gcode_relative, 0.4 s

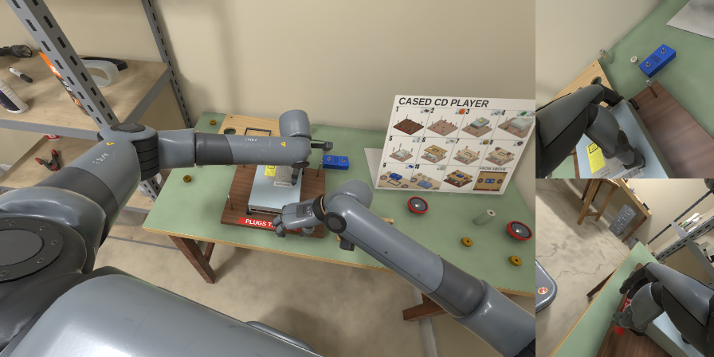R 407 54 872, 8 5 -100, -24 97 3, 36, tips 17 21 123, 26 73 125, 6 73 125, -13 40 67. L 607 105 890, -28 -5 -96, -94 -18 29, 96, tips 17 10 122, 28 -99 125, 6 -106 125, -13 -40 67. Base. Camera 120 25 1494, 56 20 -80, 34 -94 0

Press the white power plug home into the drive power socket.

T1 G91 G1 X2.4 Y-4.7 Z-1.0 A0.0 B0.0 C0.0 S35.8
T2 G91 G1 X0.0 Y0.0 Z0.0 A0.0 B0.0 C0.0 S81.1
